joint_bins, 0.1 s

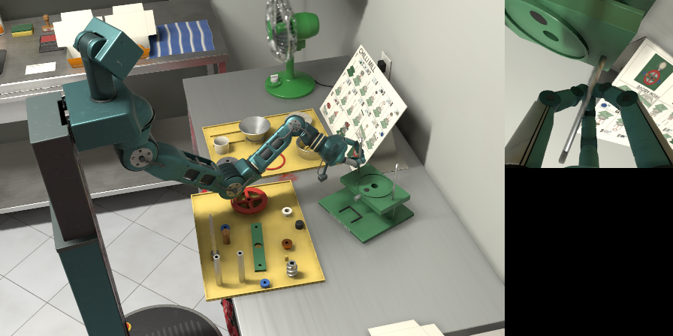R joints -6 43 84 -47 -81 -69, 762 -20 147, 84 -3 -54, 7 100 5, 0, tips 0 -8 153, 8 4 153, -3 2 151. Torso joints 594. Base. Camera -2 -1308 1356, 23 73 -64, 94 -33 -4

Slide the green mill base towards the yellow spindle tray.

128 127 130 128 127 127 67 128 128 128 128 128 128 128 128 128 128 128 128 128
